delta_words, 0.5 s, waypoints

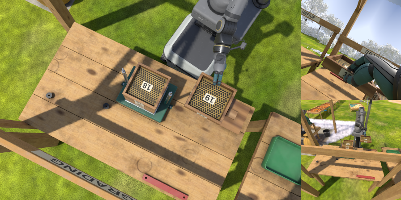R 291 951 217, 9 78 -63, -40 -55 -73, 7, tips 13 29 104, 18 49 106, 3 47 105. Base. Camera 1276, 1 99 15, 100 -1 0

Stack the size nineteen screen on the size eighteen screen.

R left 88 up 74 away 19 tipnear 6 ccw 1 tipleft 3 close 7t500514495i499489496m500495498 B500500500
